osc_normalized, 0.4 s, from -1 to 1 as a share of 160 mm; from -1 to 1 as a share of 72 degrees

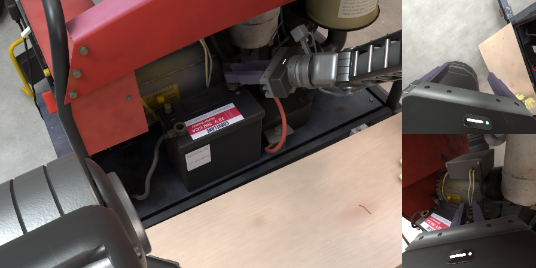R 568 -728 225, 91 -16 -37, -17 -99 0, 19. L 456 -76 473, 0 0 -100, 0 -100 0, 110. Camera 360 -23 903, 25 -59 -77, -95 -31 -7

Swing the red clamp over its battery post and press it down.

[-0.009, 0.005, -0.084, 0.000, 0.000, 0.000, 0.65, 0.000, 0.000, 0.000, 0.000, 0.000, 0.000, -1.00]
